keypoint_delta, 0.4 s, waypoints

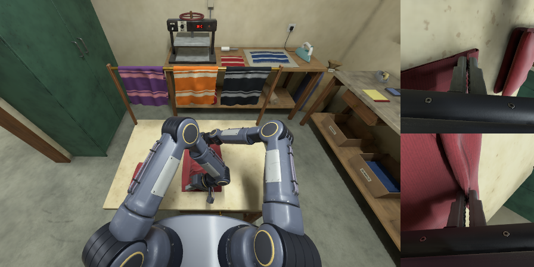R -55 770 575, -66 67 35, -71 -71 1, 5. L -62 779 282, -71 71 1, -71 -71 1, 3. Base. Head 0 50. Camera 1600, 0 77 64, 100 0 0

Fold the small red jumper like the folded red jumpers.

R502500500505505500495495500 L502500500494494500506506500 B500500500 E500500
